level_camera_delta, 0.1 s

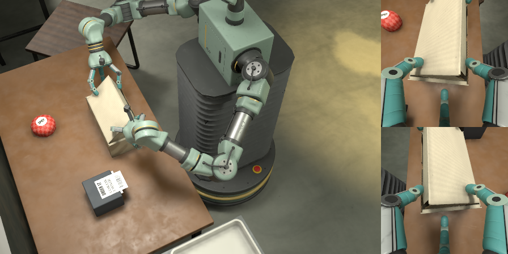R -336 1436 1152, 22 74 -63, -95 30 3, 91, tips 0 -53 146, 48 26 146, -46 26 147. L -234 1435 949, -38 75 55, 55 -29 78, 91, tips 0 53 146, 47 -27 147, -46 -26 146. Base. Camera 1553, 0 83 56, 100 0 0

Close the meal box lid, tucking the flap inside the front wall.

R498512502499488513497t500504500i497501501m500500500 L500510499491512509498t500498500i498500500m500500500 B500500500
